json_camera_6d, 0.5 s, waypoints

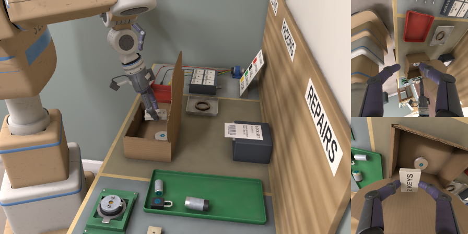R -60 -16 966, 33 78 53, -6 -54 84, 36, tips 0 -27 146, 0 26 146. L -160 -255 1208, 26 96 9, 96 -25 -15, 40, tips 0 29 146, 0 -28 146. Base. Camera 1463, 1 -83 -55
{"right": {"position": [-0.060, -0.016, 0.966], "rotation": [-0.941, 0.311, 0.132, -0.062, -0.544, 0.837], "gripper": 0.036, "thumb": [0.000, -0.027, 0.146], "index": [0.000, 0.026, 0.146]}, "left": {"position": [-0.160, -0.255, 1.208], "rotation": [0.124, -0.130, 0.984, 0.957, -0.247, -0.153], "gripper": 0.040, "thumb": [0.000, 0.029, 0.146], "index": [0.000, -0.028, 0.146]}, "base": [0.000, 0.000, 0.000]}

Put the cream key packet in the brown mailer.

{"right": {"position": [-0.044, -0.026, 1.017], "rotation": [-0.934, 0.202, 0.293, 0.142, -0.543, 0.827], "gripper": 0.022, "thumb": [0.000, -0.016, 0.143], "index": [0.000, 0.013, 0.142]}, "left": {"position": [-0.159, -0.255, 1.207], "rotation": [0.125, -0.131, 0.983, 0.957, -0.247, -0.154], "gripper": 0.040, "thumb": [0.000, 0.029, 0.146], "index": [0.000, -0.028, 0.146]}, "base": [0.000, 0.000, 0.000]}
